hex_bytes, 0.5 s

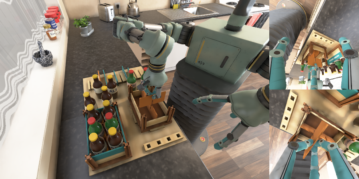R 75 433 382, 0 100 0, -31 0 95, 0, tips 0 -10 145, 5 4 144, -5 4 145. L 256 365 213, -24 94 23, -27 17 -95, 142, tips 0 82 147, 71 -41 147, -71 -40 147. Base. Camera 607, -1 72 69, 100 2 0

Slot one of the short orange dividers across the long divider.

80482D8417FD8197E4C68800800800800800800800800800800800800800800800000800800800800800800800800800800800800
